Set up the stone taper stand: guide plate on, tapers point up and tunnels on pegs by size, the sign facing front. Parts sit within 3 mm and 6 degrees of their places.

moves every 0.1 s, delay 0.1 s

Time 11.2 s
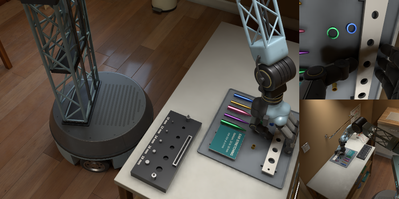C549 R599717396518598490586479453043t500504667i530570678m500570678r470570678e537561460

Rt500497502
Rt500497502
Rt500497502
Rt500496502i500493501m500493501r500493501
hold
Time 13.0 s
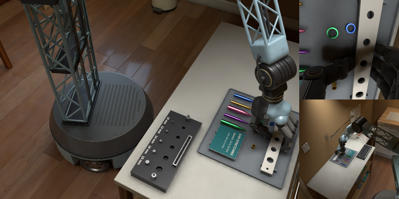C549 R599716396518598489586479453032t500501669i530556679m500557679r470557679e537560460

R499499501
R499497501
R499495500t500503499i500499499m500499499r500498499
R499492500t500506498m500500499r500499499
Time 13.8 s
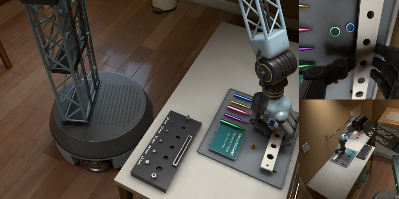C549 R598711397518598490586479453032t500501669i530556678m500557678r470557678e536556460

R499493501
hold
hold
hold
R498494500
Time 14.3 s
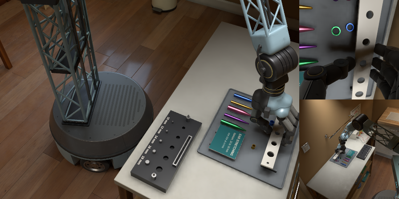C549 R598709397518598490586479453031t500501670i530555678m500556678r470556678e536553461

R496488501
R489483503499500500500
R481484504498500500500
R470488505497501499500
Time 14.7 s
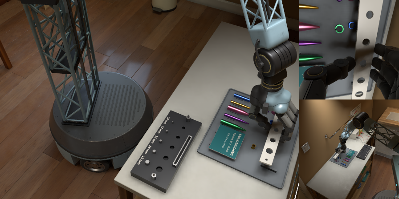C549 R594704398518598489586479454031t500501670i530555678m500556678r470556678e534548461

R460493505496501499500
R449495506495501499500
R442495507494500499500
R436494508494500499500
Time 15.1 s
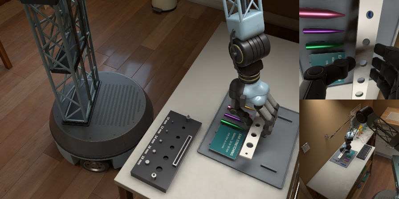C549 R577701400520596482585474454031t500501670i530555678m500556678r470556678e527537459

R434494506495500499500
R433494502497501499500
R433493496499501501500
R435492487503500503500
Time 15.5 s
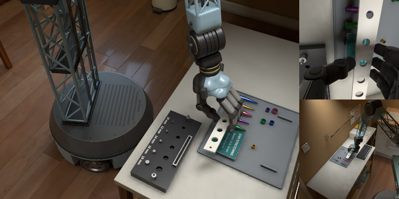C549 R549698401521594475584469455031t500501670i530555678m500556678r470556678e509526450

R438492481507500504500
R444493476509500505500
R450493475510500505500
R461495478509500505500
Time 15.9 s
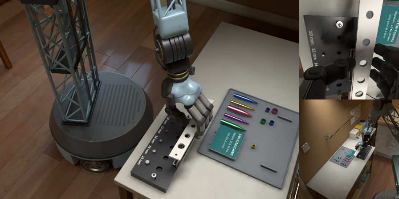C549 R524695394516597484586478454031t500501670i530555678m500556678r470556678e490521441

R468499482507500504500
R478508487505500503500
R486515492503500502500e499514491
R493516496
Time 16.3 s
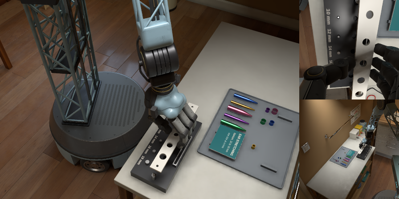C549 R512697387511599493587487452031t500501670i530555678m500556678r470556678e482522436

R498512499
R500507501
hold
hold
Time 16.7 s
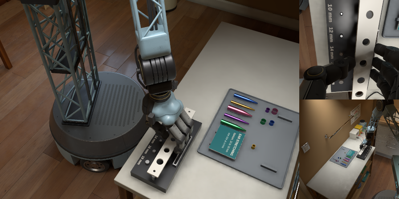C549 R511701387510599494587488452031t500501670i530555678m500556678r470556678e483527434

hold
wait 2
R500500500
R499502500
R499505501
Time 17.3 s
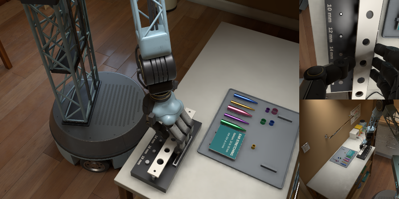C549 R511701387510599493587488452031t500501670i530555678m500556678r470556678e483527434

R499505501
R500505501
R500505501
R500506501
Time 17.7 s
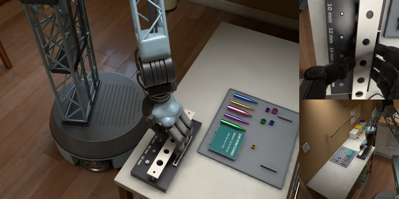C549 R511704387510599493587488452031t500501670i530555678m500556678r470556678e483529433

R500505501
R500505501
R500505500
R500505500
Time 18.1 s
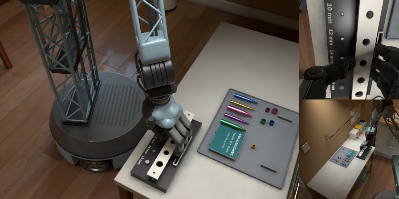C549 R510706387510599493587488452031t500501670i530555678m500556678r470556678e483531432

R500505500t500501498i500497500r500496500
Rt500501497i500495500m500495500r500495500
R500500500t500500497i500494500m500494500
Rt500502497i500493500m500493500r500497500
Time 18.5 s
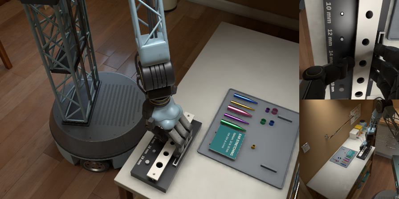C549 R511707387511599493587487452032t500499670i530554678m500555678r470555678e483532431

Rt500504496
R499500501t500508496
hold
hold
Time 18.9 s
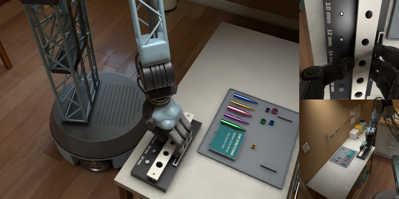C549 R511707387511599493587487452031t500499668i530553678m500553678r470555678e483532431

Rt500498502i500507500m500507500r500506500
R499500501500500500500r500507500
Rt500497503i500507500m500507500
Rt500497503i500507500m500507500r500506500
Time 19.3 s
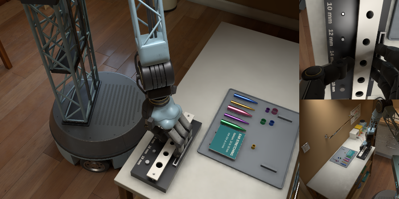C549 R510707387510599493587487452035t500499670i530559678m500557679r470560678e483532431

Rt500498501r500503500
Ri500503500m500506500
Rt500501500m500503500
Rt500501500r500501500
hold
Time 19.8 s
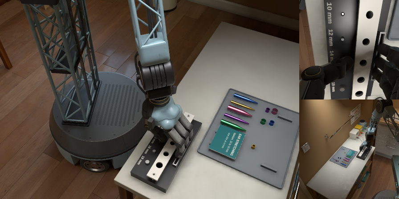C549 R510707387510599493587487452044t500497671i530564678m500565679r470563678e483532431

hold
R500499500
R500498500
R500497500
R500497500
R500495500
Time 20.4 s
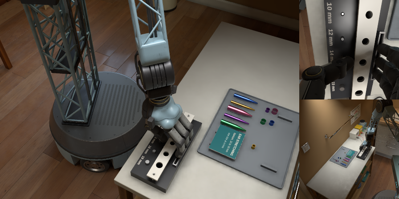C549 R510707387511599493587487452044t500497671i530564678m500565679r470564678e483531431

R500493500
R500488500
R500485500
R500482500
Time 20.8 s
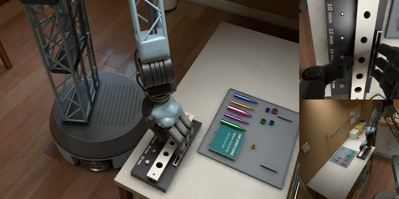C549 R510704387511599493587487452044t500497671i530564678m500565679r470564678e483529433

R500482501
R500485500
R500489500
hold
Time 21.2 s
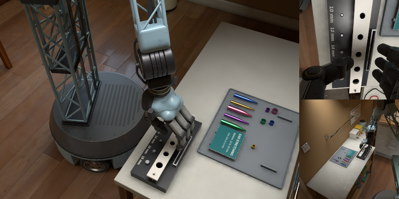C549 R510697387511599493587487452044t500497671i530564678m500565679r470564678e482523436

R500498500
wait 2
Rt500496502i500504500m500501500r500504500
Rt500476510i500520498m500508501r500520498
Rt500448513i500536493m500517501r500536493
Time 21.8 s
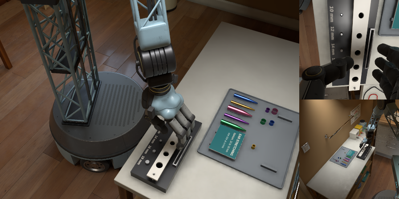C549 R510695387511599493587487452044t500497672i530565678m500565679r470565679e482522436

Rt500427507i500549484m500522500r500548484
Rt500432497i500540482m500518498r500540482
Rt500454492i500525484r500526484
Rt500474492i500511491
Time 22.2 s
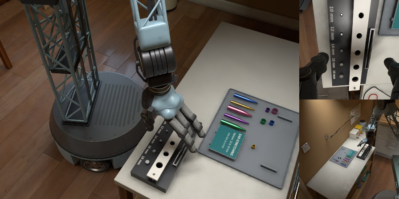C549 R510695387511599493587487452130t500434684i530614666m500587679r470613666e482522436

Rm500501500
hold
R502499502500501500500t500500498m500496500
R505499506499503499500t500505499m500492500
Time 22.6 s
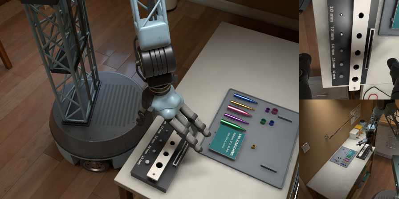C549 R510695387511599493587487452152t500409677i530625657m500591678r470624657e482522436

R510499511498506498500t500509499m500490500
R515499515498509497500t500510500m500490500
R521498520497512496500t500510500m500490500
R526498524497515494500t500508500m500489500
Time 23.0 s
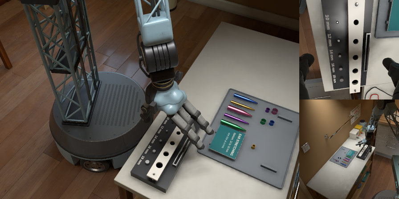C549 R514695391512599490582484445139t500417676i530625657m500580678r470624657e484521438

R528498528497516493500t500507500m500489500
R528498528497516492500t500506500m500489500
R529498529497516492500t500507500m500489500
R530498529498516492500t500507500m500489500
